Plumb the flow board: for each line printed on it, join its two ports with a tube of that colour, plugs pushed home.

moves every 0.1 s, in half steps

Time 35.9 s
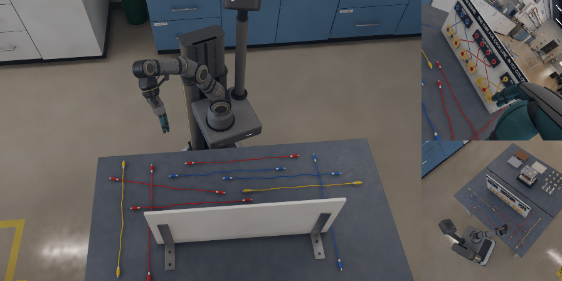C557 R446804468500600500536500407080t513490603i518589604m503590605e476808533

R500500498
Rm500499500
Ri498500500m500484499
Ri496500500m500463488
Ri496500500m501453468
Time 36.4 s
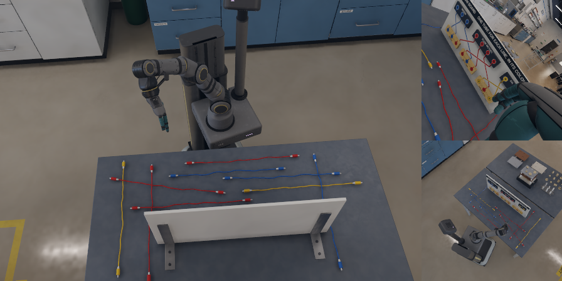C557 R446804468500600500536500407073t513490603i515589604m503562599e476808533

Ri497500500m502464463
Rm501484473
Rm501496488
Rm500498494
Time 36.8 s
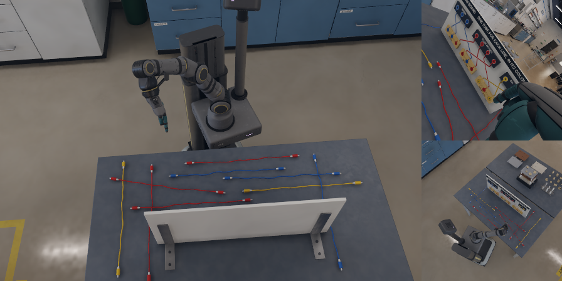C557 R446804468500600500536500407061t513490603i513589604m505537566e476808533

Rm500500496
R502496498m500500497e500496500
R502486498e500486500
R502470498e500470500
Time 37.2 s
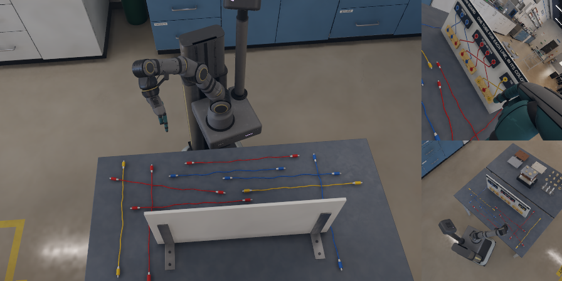C557 R446803468500600500536500407061t513489603i513589604m505537563e476808533

R500452498e498458496
R500438498e492452490
R500434498e490450488
R500434498e490450488
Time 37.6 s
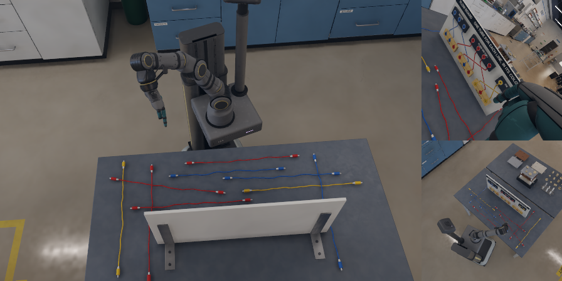C557 R446794468500600500536500407061t513489603i513589604m505537563e475801532

R502440498e498446496
R500444498e500444500
R500442498e500444500
R500442498e500442500
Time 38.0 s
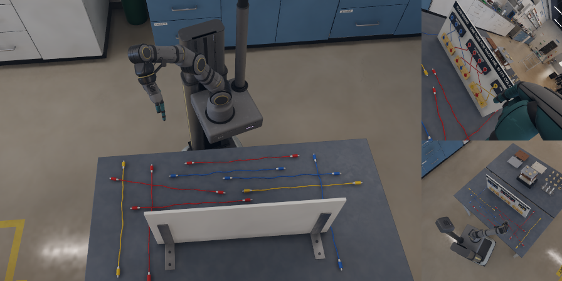C557 R446784468500600500536500407061t513489603i513589604m505537563e474792531

R502442498e500442500
R502444498e502442502
R502444498e500444500
R500444498e500444500
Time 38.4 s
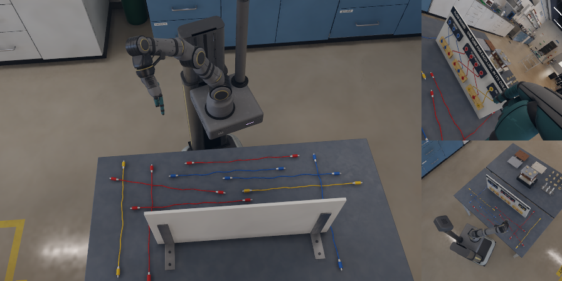C557 R446775468500600500536500407061t513489603i513589604m505537563e474783531

R500452498e508438510
R500466498e513444515
hold
hold
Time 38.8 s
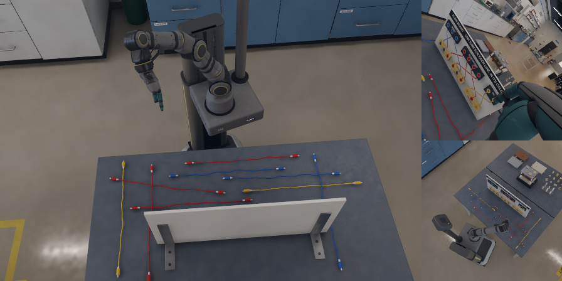C557 R446770468500600500536500407061t513489603i513589604m505537563e476774533

hold
hold
hold
R524500511496494508500t500501500i500499500
R549504524493490516500t500511503i500489503m500500499
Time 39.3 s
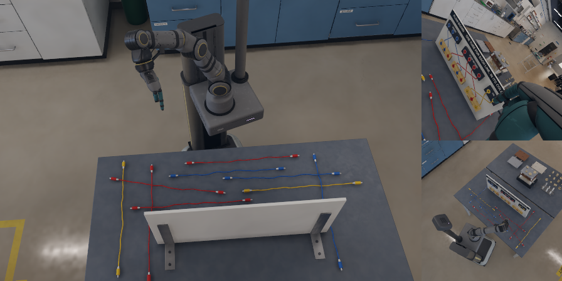C557 R447770469498600499538500407059t513490603i513588604m505537563e477773534

R576514535491486526500t500502501i500499501
R590522538489484530500t500505501i500496501e708482487
R600528542483482535500t500503499i500497497
R608524551478480537500t500505498i500493495m500500501
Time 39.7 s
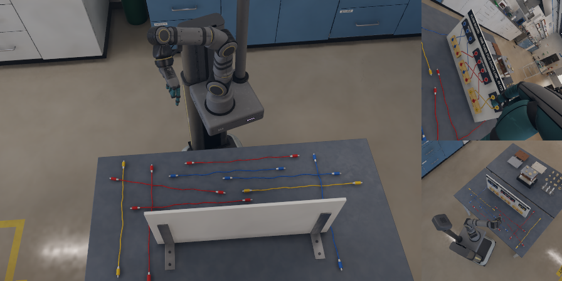C557 R460774475482598492546501411048t513497605i513580605m505537562e506769535

R619518561474478541500t500507494i500490489
R623518565474476541500t500509488i500495493e670566533
R625520563474474541500t500510487i500493491e647576566
R623524563474474539500t500510491e630586581
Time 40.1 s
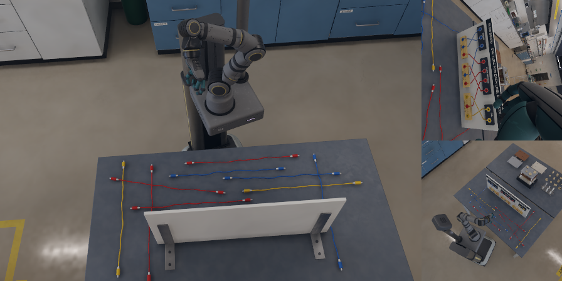C557 R479776485462589474556500417032t513509593i513570594m505537563e535778537

R619524561474474537500t500510495i500491496e612594585
R611524559473476535500t500507499i500496499m500500499e592598592
R594522550477480529500t501514496i502485495m500500497e570592583
R578518541481484523500t500501500i500497500m500500499e551580568
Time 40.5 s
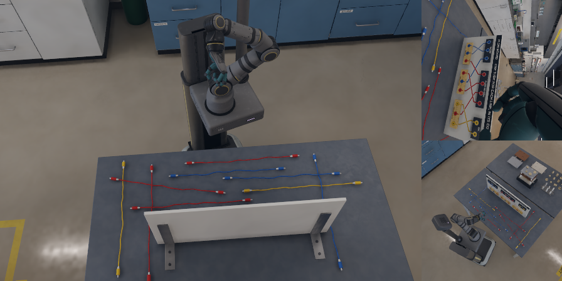C557 R496780493451575456566500425014t514521589i514558589m505537561e552794551

R551512528487488515500t500499500i500496501m500500501e532556541
Rt500497501e517532521
R510502504t501502501
Rt501511497i502489495m500500499
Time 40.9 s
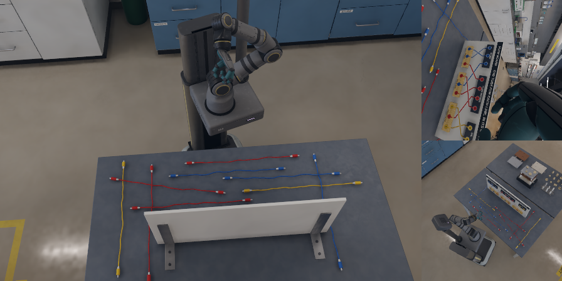C557 R501781496449571451569500428015t514520591i514558592m505537562e556801556

Rt501500500i500499500m501500500
Rt500499500i500502501m500500501
Rm500500501
hold
R498500496
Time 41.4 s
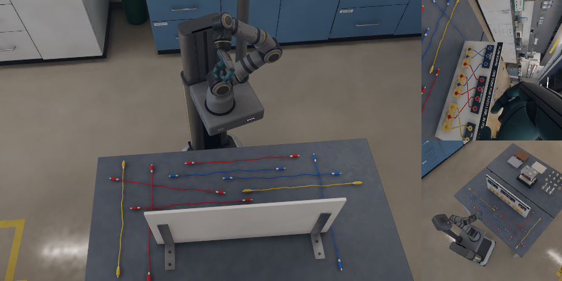C557 R501781496449571451569500428014t514521590i514558592m505537563e556801556

R498500494
hold
hold
hold
hold
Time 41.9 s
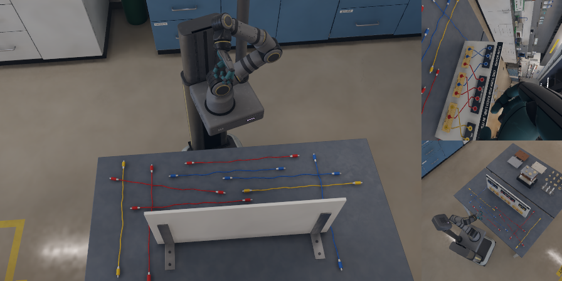C557 R501781496449571451569500428014t514521590i514558592m505537563e556801556

B501503499
B502508498
B503515496
B505523494
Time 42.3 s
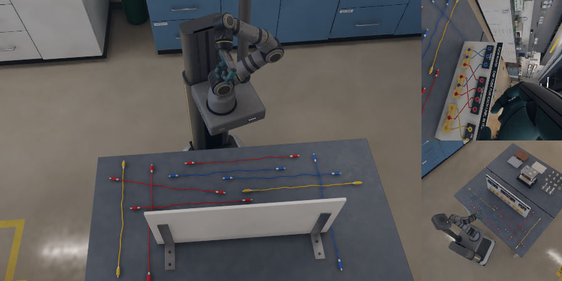C557 R503781496449571451569500427014t514521590i514558592m505537563e559801556

B507530491
B509536489
B510542488
B511548487
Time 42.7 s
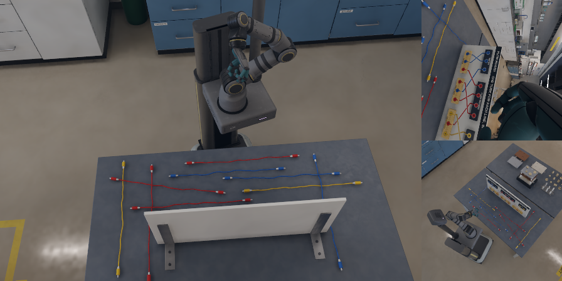C557 R516781498448571453567500425014t514521590i514558592m505537563e574801556

B512553485
B514558483
B515562482
B516565482
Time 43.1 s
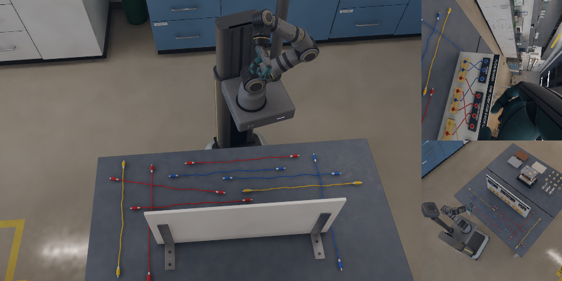C557 R538781500445571455563500422014t514521590i514558592m505537563e598801556

B516568481
B516570480
B517571479
B518572479
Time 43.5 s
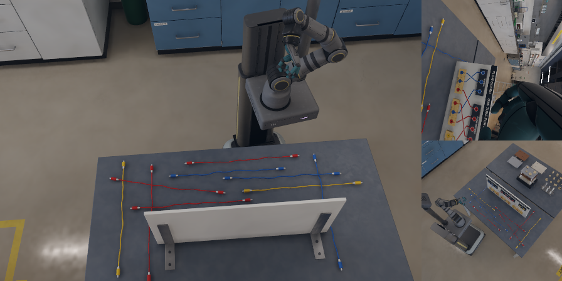C557 R565781502443571459558500419014t514521590i514558592m505537563e628801553

B518572479
B517571480
B516569480
B516567481
